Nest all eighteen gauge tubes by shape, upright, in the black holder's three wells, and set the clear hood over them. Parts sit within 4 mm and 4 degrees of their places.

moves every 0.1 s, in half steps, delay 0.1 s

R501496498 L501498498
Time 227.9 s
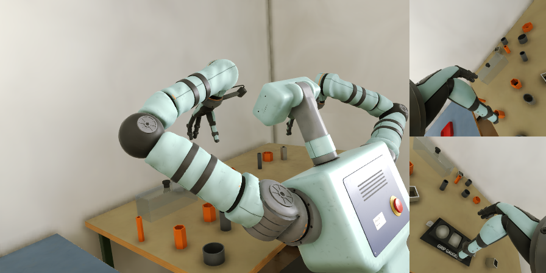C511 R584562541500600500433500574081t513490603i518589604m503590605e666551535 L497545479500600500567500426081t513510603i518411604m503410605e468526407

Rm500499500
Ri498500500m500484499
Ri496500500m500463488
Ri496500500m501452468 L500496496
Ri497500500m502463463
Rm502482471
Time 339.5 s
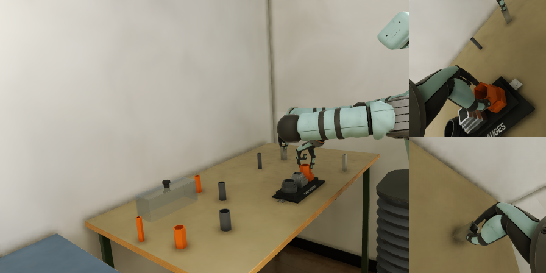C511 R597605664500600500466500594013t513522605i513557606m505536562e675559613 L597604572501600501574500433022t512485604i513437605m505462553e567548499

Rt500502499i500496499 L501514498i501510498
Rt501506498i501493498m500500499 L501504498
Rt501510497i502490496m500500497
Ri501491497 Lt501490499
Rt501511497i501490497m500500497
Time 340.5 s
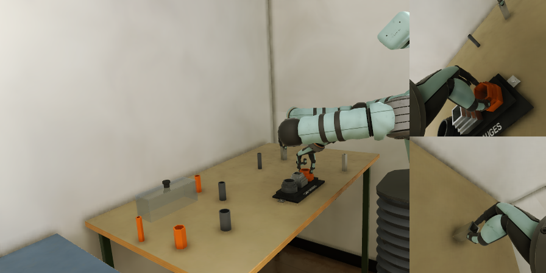C511 R597605664500600500466500594010t513523604i513555605m505537557e675559613 L597608572500600501574501433023t512485604i513437605m505462553e567551499

R500446478500498500500 Lt500501500
R496438461498496499500m500500498e507476508 L499496497t500502500i500498500
R494436438497492501500 L499482497t500502500i500497500
R493438417497490501500 L499466497t500505500i500494500m500500501
R490448404496488500500t501510497m500501499 L497460492m500501505
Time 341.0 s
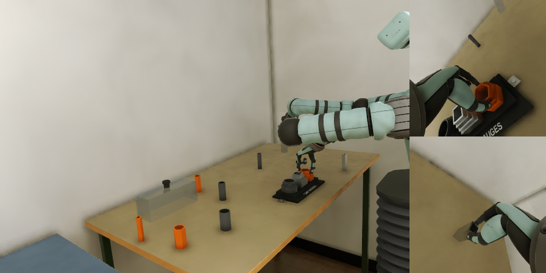C511 R596592656499600500463500593010t512523605i513555605m505537554e678554616 L597607572500600501574501433027t512488605i513435605m505462553e567550499

R490456400496486500500 L489464486m500500505
R490464396496486500500 L472468471500504500500t501501500m500500505
R488472395493486501500 L456474457500508500500m500500505
R486476394493486501500 L441484443500512500500
R487480392496486500500 L427494430500514500500
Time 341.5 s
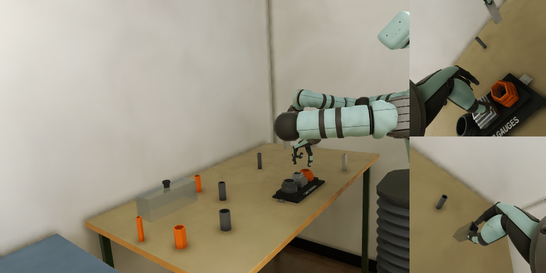C511 R593581629498600496452502588011t512523604i513555605m505538553e679554616 L591598566500600501572501431033t512492605i513430605m505463559e562544490

R488486390496484500500 L422498426500514500500
R487490392494484499500 L422498426498516499500m500500501
R489492393494484499500 L422496426498516499500
R489496393494484499500 L421496427500516500500
R489496393494486499500 L423498428500516500500
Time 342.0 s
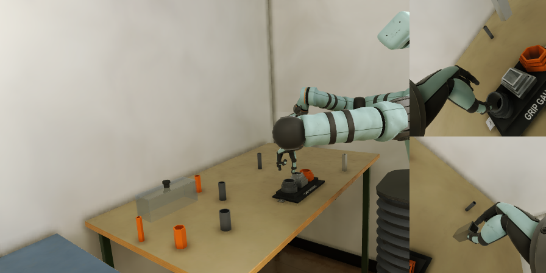C511 R590578600498600492439505579011t512523604i513555605m505538553e672553613 L570597546500600501561501421032t513492605i513430605m505463562e556542458

R490498394496486500500 L423498428500516500500
R490496396496486500500 L423498428499518502500e521466423
R491496398496486500500 L424498427499518502500
R493502417496490500500 L425496429500516500500
R495506440496492500500 L425496429498516499500
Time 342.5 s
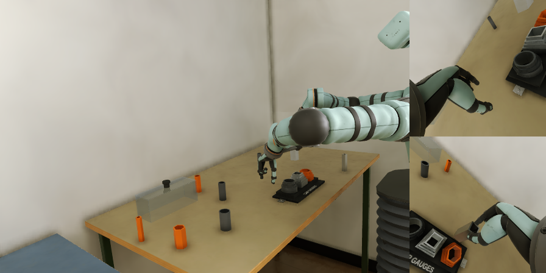C511 R586578570500599489429508570011t512523604i513555605m505538553e660551605 L548598525500600501547501412032t513492605i513430605m505463562e561533433

R498508466 L424496431497516501500
R501512483 L423496428499516502500
R503512493 L423496428500516500500
R504510497 L425496429500516500500
R503510499 L425498429499516502500
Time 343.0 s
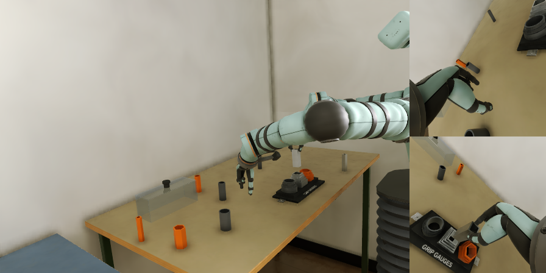C511 R585582561500599487427509568011t512523604i513555605m505538553e656552601 L525597505501600501533500406032t513492605i513430605m505463562e566529423

R502510501 L429498431499516502500
L449504449499512502500
L470510470499506502500
R504496500 L485510484
L497510492500502500500
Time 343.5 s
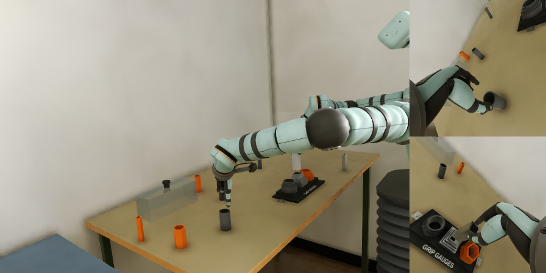C511 R585584561500599487427509568011t512523604i513555605m505538553e657554601 L509599490500600501522500402032t513492605i513430605m505463562e566534422

L502508496
L502506501
L502502501
hold
hold
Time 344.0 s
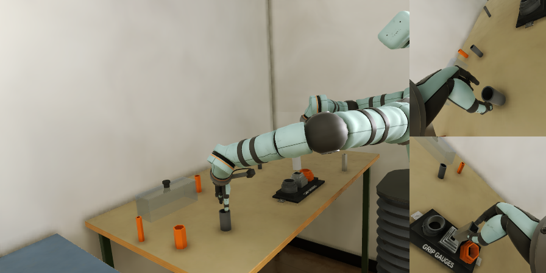C511 R585584561500599487427509568011t512523604i513555605m505538553e657554601 L507602488500600501521500402032t513492605i513430605m505463562e565536423

hold
hold
R504498502 L504496502
R505498504 L505496503
hold
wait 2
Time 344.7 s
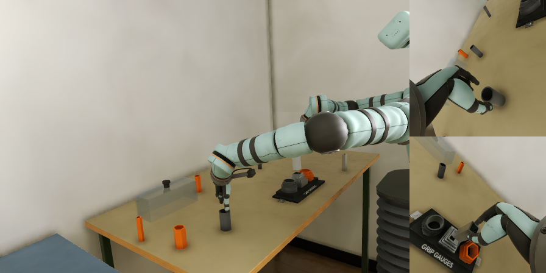C511 R585585561500599487427509568011t512523604i513555605m505538553e657554601 L508602489500600501521500402032t513492605i513430605m505463562e565535423

R504504497497500501500 L504512502t500498500i500502500
R504512495496502503500 L503526504t500494500i500506500m500500499
R504510497 L504522502t500499500i500502500m500501500
R504504500 L503510499t500494500i500505500m500500499
R504502500 L503502499499500502500t500501500i500499500m500500501
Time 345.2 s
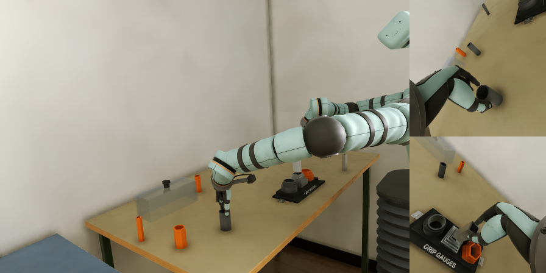C511 R585587561499599485427510568011t512523604i513555605m505538553e658556601 L508607489500600501521500402027t513488605i513434605m505464562e565538423

R504502500
R504502502
R503502504502500501500t502510498 L504496502
R502502492515500501500
R503502479528500502500
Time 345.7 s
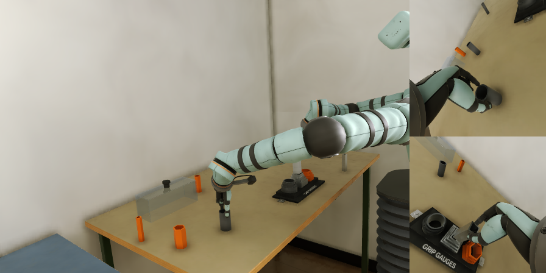C511 R586589561499599487427508568011t513523604i513555605m505538553e658557601 L508608489500600500521500402028t513489605i513433605m505463563e565538424

R503498484519502502500
R503496493506500501500
hold
R504498502500500500500
hold
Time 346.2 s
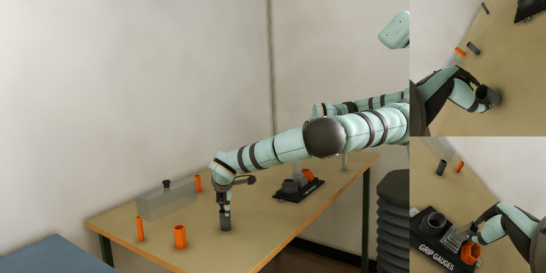C511 R586589558498600499427499569011t513523604i513555605m505538553e654555598 L508607489500600500521500402028t513489605i513433605m505463563e565538424

hold
R503510499 L503498499t500495500i500505500
R503524499 L503498499
R504534500500498500500e505534494 Lt500495500i500505500
R504538500500496500500 Lt500495500i500505500
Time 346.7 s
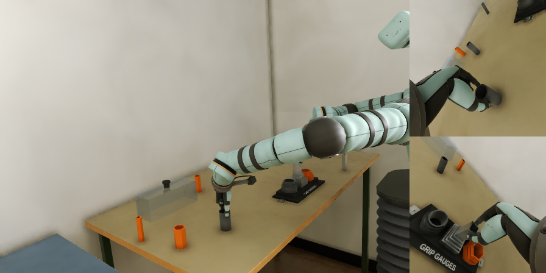C511 R586593558498600499427499569011t513523605i513555605m505538553e655557597 L508608489500600500521500402023t513485605i513437605m505463563e565538424

R504538500501496498500 Lt500496500
R503532499501496498500 Lt500499500i500501500
R503522499502496501500 Lt500496499i501505499m500500499
R504512500 Lt500491498i501509498m500500497
hold
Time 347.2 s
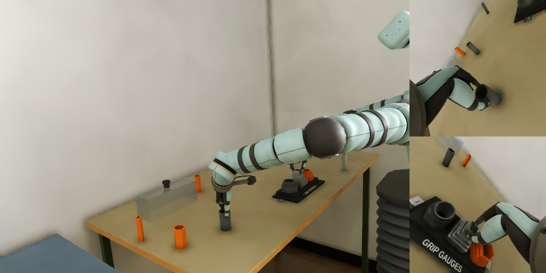C511 R586603558499600500425499566011t513523605i513555605m505538553e657564597 L508608489500600500521500402020t513484605i513439605m505463562e565538424

Lt501490498i501510498m500500497
Lm500500497
hold
Rt500508498i501493498 L503494499m500500497
R502498501t500503499i500497499 L504482500t500490498i501511498
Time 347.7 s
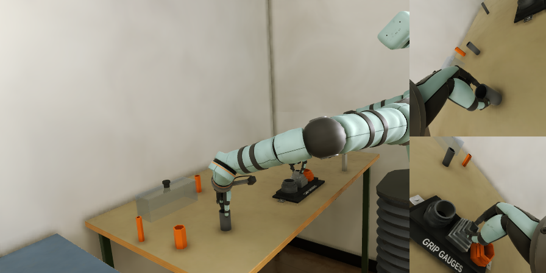C511 R586603558499600500425499566011t513523605i513555605m505538553e657565597 L508608489500600500521500402019t513483604i513439605m505463558e565538424

Rt500499500i500501500 L507466503m500500497
R503498499t500498500i500501500 L515452511e499476502
R504494500t500498500i500502500 L526444521498500499500m500500498e502470501
R504478500t500497500i500502500 L544444538497502496500e503474499
R504464500500498500500t500496500i500504500m500500501 L559444552m500499498e503478504
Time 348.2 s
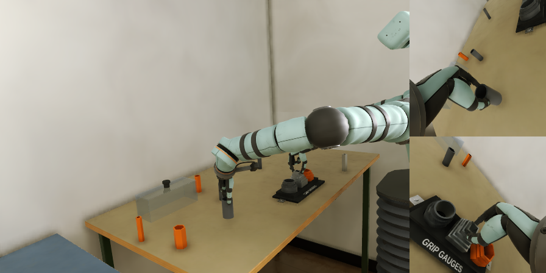C511 R586602559499600500425499566014t513521604i513557605m505538553e657565597 L512597493500600499521499402019t513483604i512439605m505463554e566533422

R508462506500494500500i500504500m500499505 L569452559497502496500e500480509
R516464514500490500500m500500505 L572460563497502496500
R529468527500482500500m500500505 L576468565497502496500
R542472538500472500500m500500505 L577472567497504496500
R548484545500466500500 L577476567498504495500
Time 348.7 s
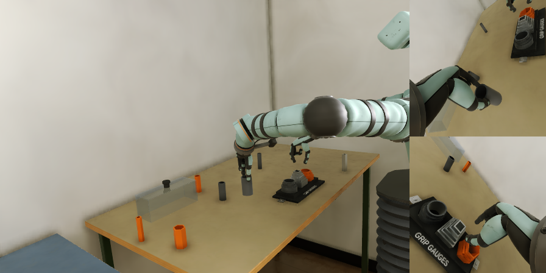C511 R590594563499600500418499557019t513517604i513561605m505537558e660560602 L531587510503600496519496402019t513483604i512439605m505462553e566527424

R552494544499464497500 L577480567498502495500
R555498544501464498500 L577486567497502496500
R553498543500464500500m500500501 L577490567497502496500
R554498541498462499500 L577492567497502496500
R556498540500462500500 L577494565497502496500
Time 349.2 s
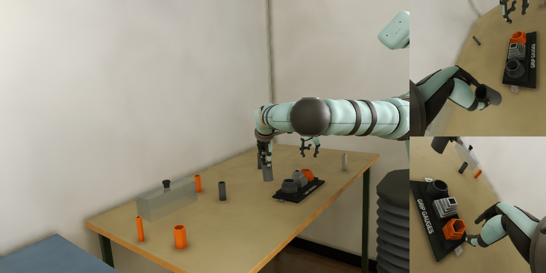C511 R604592575499600500403499525019t513517604i513562605m505537562e682562615 L552583529506600493517492402019t513483604i512439605m505462553e561528435

R557498538500464500500 L579496566497502496500e483500574
R558498536501464498500 L574496564497502496500e486504577
R560498537501462498500 L558500550497502496500e491508566
R561498535498462499500 L540508532
R562496534498462499500e577486501 L525510518
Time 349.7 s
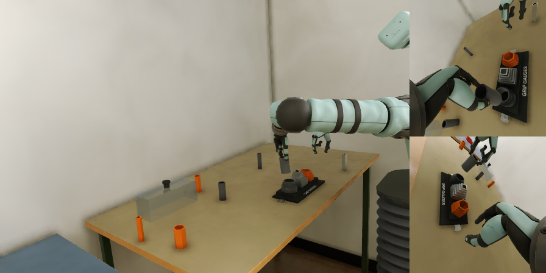C511 R620592586499600500401499488020t513517604i513562605m505537562e707560621 L570584545509599489515488402019t513483604i512439605m505462553e556529453

R563498534501464498500e570486498 L514512509
R567498536501464498500 L505512503
R571498536499462497500 L503510499
R576498536499462497500 L501510498
R575500533500464500500 L501510498500502500500
